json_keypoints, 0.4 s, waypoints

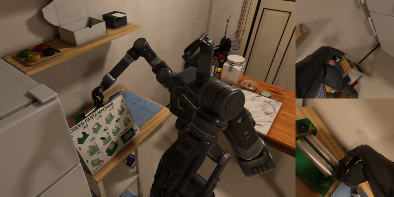R 260 -653 144, -1 0 -100, 55 -84 0, 24, tips 22 26 125, 20 68 126, -1 62 126, -10 41 62, -22 41 56. L 514 322 622, 0 0 -100, -100 0 0, 96, tips 15 12 123, 21 -106 124, 4 -106 125, -13 -107 122, -28 -104 102. Base. Camera 746 514 1090, -50 -62 -61, -77 63 -2
{"right": {"points": [261.8, -652.9, 264.5, 248.4, -635.0, 144.6, 272.3, -671.4, 144.4], "thumb": [21.8, 26.4, 124.6], "index": [20.0, 67.9, 125.8], "middle": [-0.9, 62.1, 125.6], "ring": [-9.9, 40.9, 62.3], "little": [-22.0, 40.6, 56.0]}, "left": {"points": [514.2, 321.7, 741.9, 455.9, 322.2, 622.0, 571.9, 322.1, 621.8], "thumb": [15.0, 12.0, 123.1], "index": [21.1, -105.7, 124.2], "middle": [4.0, -106.2, 125.3], "ring": [-12.5, -106.9, 121.5], "little": [-28.1, -104.4, 102.2]}, "base": [0.0, 0.0, 0.000]}

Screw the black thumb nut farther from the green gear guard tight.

{"right": {"points": [261.8, -653.3, 264.3, 248.3, -635.2, 144.4, 272.4, -671.9, 144.2], "thumb": [6.5, 26.4, 124.7], "index": [32.8, 59.5, 125.9], "middle": [12.4, 68.5, 125.7], "ring": [-9.9, 40.9, 61.4], "little": [-21.8, 40.6, 56.1]}, "left": {"points": [514.1, 321.2, 742.0, 456.0, 321.6, 622.0, 572.0, 321.6, 621.9]}, "base": [0.1, 0.1, 0.000]}
